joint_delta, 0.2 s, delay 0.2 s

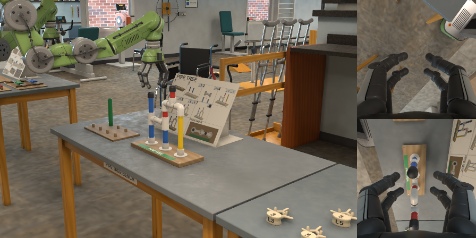R joints 15 18 67 30 115 154 102, 580 -327 1133, 0 0 -100, 100 -3 0, 65, tips 18 -40 146, 18 41 147, -18 37 146, -18 -36 147. L joints 32 18 81 19 74 -163 70, 506 460 1187, 0 0 -100, -88 -47 0, 33, tips 18 25 146, 18 -25 147, -18 -24 147, -18 24 147. Torso joints 839. Base. Camera -532 -1754 1467, 64 73 -26, 75 -66 0

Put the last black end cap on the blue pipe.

R430708361436487515557495t500502500i500496500m500501500r500498500 L500499502500500500500499t500500500i500500500m500500500r500500500 B500500500
